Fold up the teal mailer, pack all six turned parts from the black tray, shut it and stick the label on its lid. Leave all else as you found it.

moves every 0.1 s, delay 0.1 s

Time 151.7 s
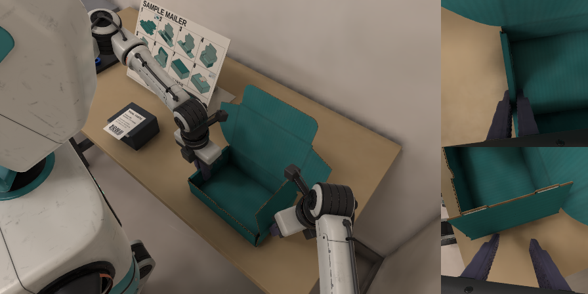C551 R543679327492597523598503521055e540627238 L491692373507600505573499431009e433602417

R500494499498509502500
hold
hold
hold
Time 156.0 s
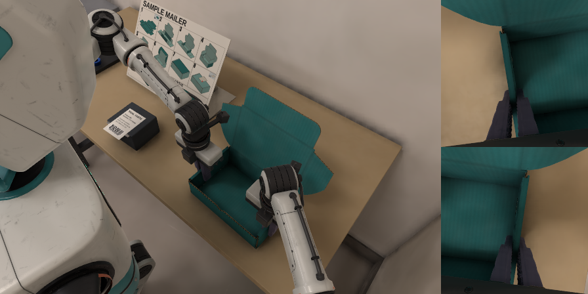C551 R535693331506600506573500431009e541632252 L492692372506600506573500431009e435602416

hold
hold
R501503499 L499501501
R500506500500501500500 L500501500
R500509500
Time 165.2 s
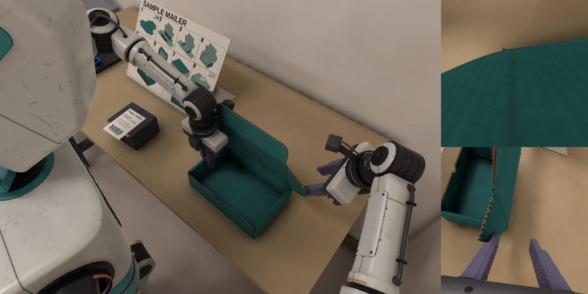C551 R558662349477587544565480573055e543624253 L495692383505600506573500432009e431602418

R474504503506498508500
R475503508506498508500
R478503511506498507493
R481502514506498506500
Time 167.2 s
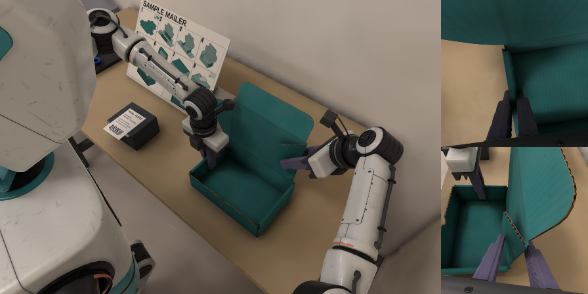C551 R549664367460579546578504562046e542626270 L495692383505600506575500434009e432602418

R500496484505494493500
R501495472505493490500
R504496466501495488500
R512496466495497487500
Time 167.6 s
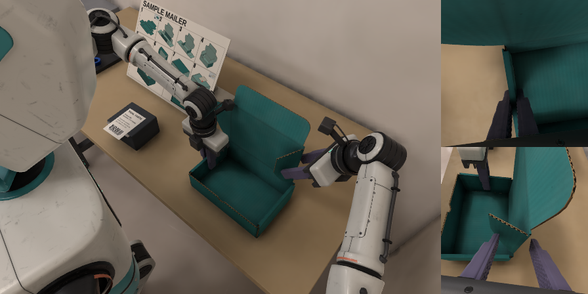C551 R551662357469583545574491567056e543625259 L495692383505600505574500433009e431602418

R518496470490499487500e503482489
R513497482492499492500
R505499494
R501500499499500500500
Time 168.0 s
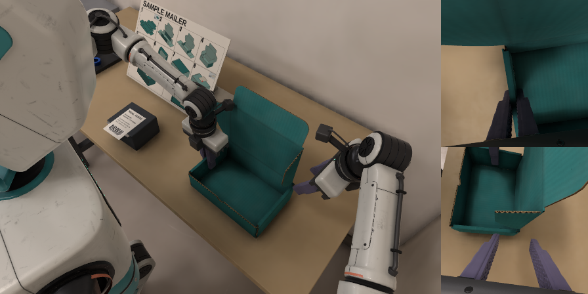C551 R556661348479590537571489569056e543620256 L495692383505600506574500433009e431602418

hold
hold
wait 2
L499499499
hold
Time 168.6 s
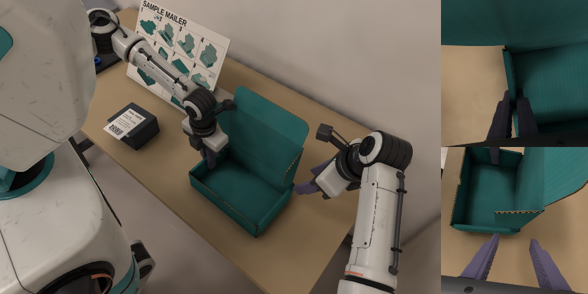C551 R556661348479591536572489569056e543620256 L495692383505600506574500433009e431602418

hold
hold
R482504478495499498500 L500500499500500500521
R462508456491499497504
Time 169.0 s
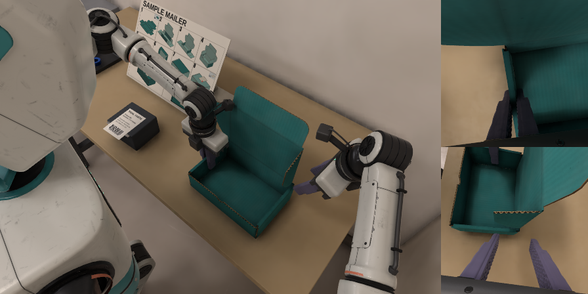C551 R553662345479592534571490570056e543620253 L495692383505600506574500433009e432602418

R453510455489502496500
R451511470488506496500
R453513502487513496500e503498522 L500500501
R456513532487518496504e506497556 L500495501
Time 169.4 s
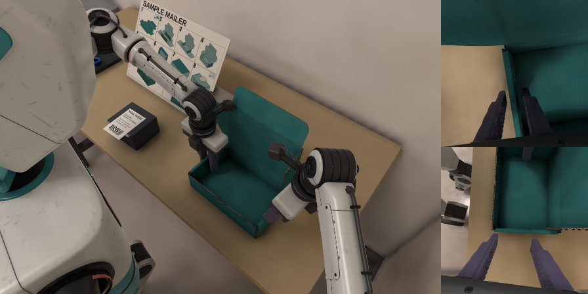C551 R535666332487597521575495565060e542620244 L495692382505600506574500433030e432602418

R458515545488520496500 L500472502500501500500
R463521545489521495500 L498450504500505499526e487474503
R477535537491518496500 L491451512499517497500
R491550528493513498500 L484466521498530495500
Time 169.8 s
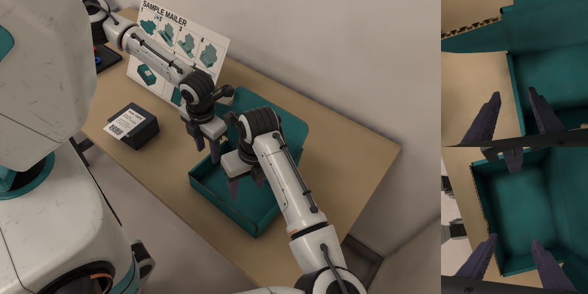C551 R517677352500600504593499538064e541621279 L493675385508600505566498425056e425594420

R500555518496507500500 L481478525497536495500
R503551509499503500500 L480483525498538495500
R503540503 L482485525499538494500
R502529500 L487486525499538493500e461507508
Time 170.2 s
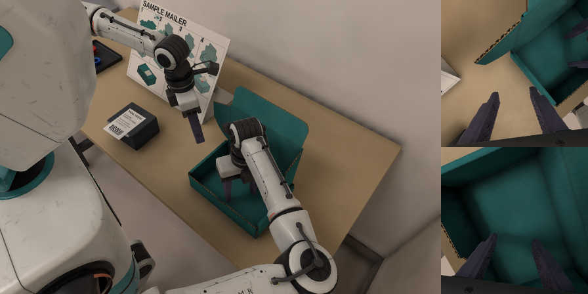C551 R517696357500600499595500531064e537629285 L486667395516599496522492403056e408595427

R501515500 L499490526500538492500e477507504
R501513499 L512494527502537491500e491508502
L520498527503537491500e502509501
L524498528503536490500e509508500
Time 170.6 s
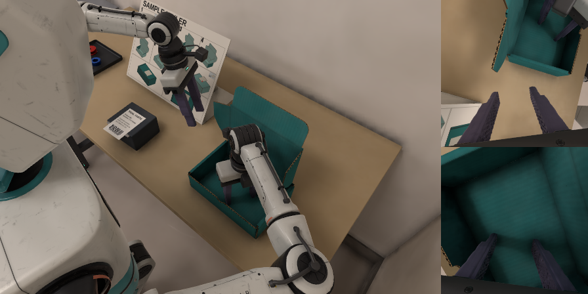C551 R518699357500600500595500531064e536631285 L487663406523596485465494407056e397599429

L534498534502528490500
L541498536500517491500
L538500513498508493500
L529502485497503494500
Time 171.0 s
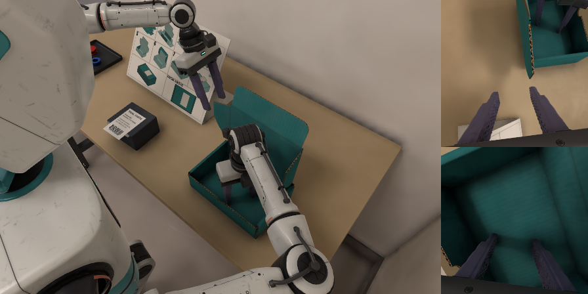C551 R518699357500600500595500531064e536632285 L503662418530592475433501426056e408604428

L512501475498500496500
L495502478498499497500
L491501479497500496500e482500504
L495501475496500496500
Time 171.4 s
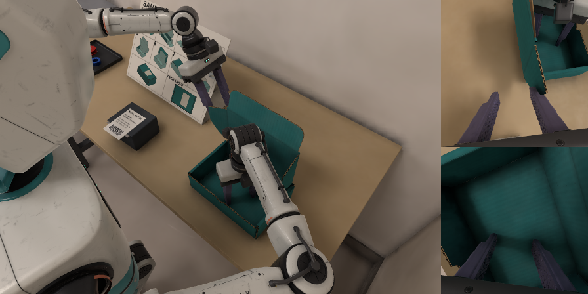C551 R518699357500600500595500531064e536631285 L503662408536589472433503426056e405605429

L500501475494500495500
L505502474493501494500
L510501476493501493500
L514501478493500493493
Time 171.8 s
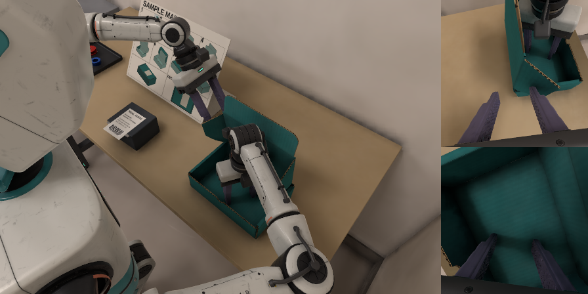C551 R518699357500600500595500531064e536631285 L504663398543583465433504426056e401608429

L516501482493500494500
L518501484494500495472
L519502487496500496500
L517502490497500498460e512500498
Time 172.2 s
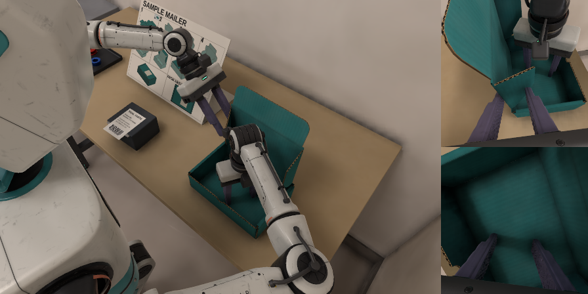C551 R518699357500600500595500531064e536631285 L510663392549577459433503426030e403612429

L513501493e511497498
L508501494e506499499
Re500502499 L507501493
L507501494
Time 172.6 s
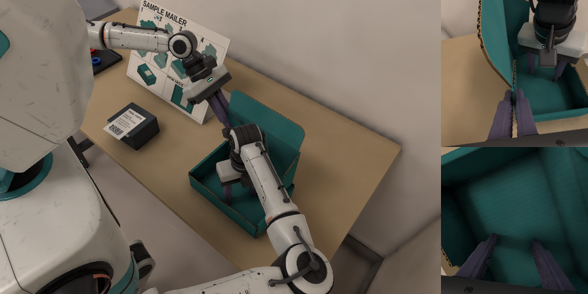C551 R518699357500600500595500531064e537631285 L514663391550576459433504426007e406611429

hold
L505501495498499500540
L511501502498499500540
L516501508498499501540
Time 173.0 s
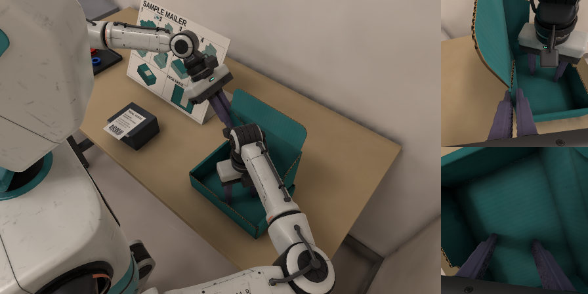C551 R518699358500600500595500531064e537630285 L515663391550576458433504426008e407611428

L504502509501499503537
L487501506504499505500
R499513499 L474500507507499507500
L469499510509499510517
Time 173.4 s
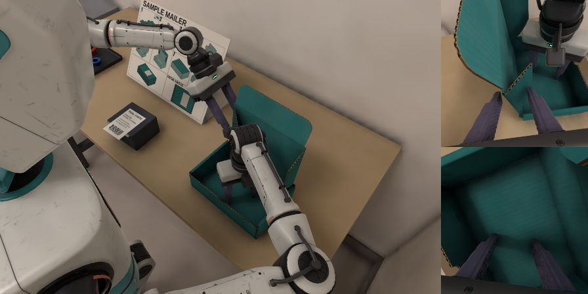C551 R518699358500600500595500531064e537631285 L512662394545581463433503426056e407609428

L469497516511499513500
R500513499 L474494519512500515500
L484495514509500511500
hold
